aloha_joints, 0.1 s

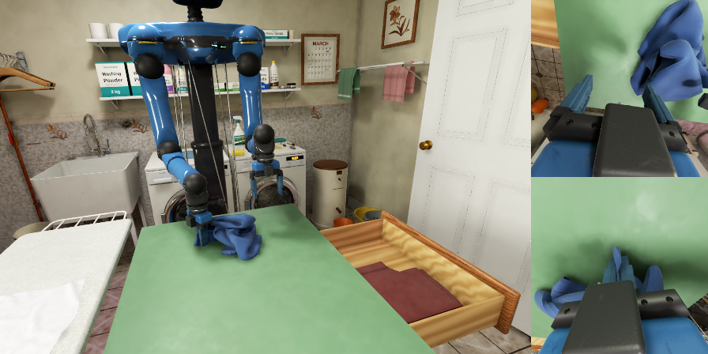R joints -15 13 74 0 -86 79, 500 -100 170, 1 0 -100, -89 -45 -1, 10. L joints -8 6 108 0 -109 8, 477 161 310, 8 0 -100, -1 -100 0, 92. Torso joints 790. Base. Camera 1389 -111 697, -91 27 -32, 29 95 -4
[-0.141, 0.112, 1.882, -0.008, -1.911, 0.131, 0.98, -0.270, 0.231, 1.286, -0.004, -1.510, 1.375, 0.10, 0.790, 0.000, 0.000, 0.000]

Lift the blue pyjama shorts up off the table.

[-0.141, 0.112, 1.882, -0.008, -1.911, 0.131, 0.98, -0.272, 0.229, 1.310, -0.011, -1.537, 1.368, 0.05, 0.790, 0.000, 0.000, 0.000]
